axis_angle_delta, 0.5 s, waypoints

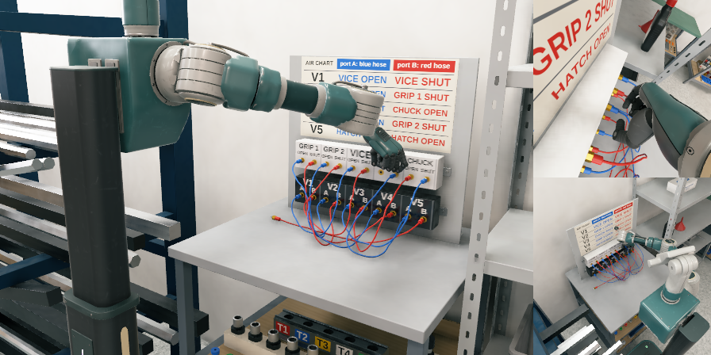R 682 -291 210, 27 11 -96, -6 -99 -14, 12, tips 17 28 106, 17 67 108, 6 44 71, -10 40 63, -21 40 57. Base. Camera -649 -842 562, 78 57 -26, 59 -80 0

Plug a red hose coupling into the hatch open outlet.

position: -3.1 9.7 4.7; rotation: -0.05 -0.08 1.00 11.2; gripper: 1.1; thumb: -0.1 -0.1 0.1; index: 0.0 -0.2 0.0; middle: 0.0 0.0 0.3; ring: 0.0 0.0 0.3; little: 0.0 0.0 0.2
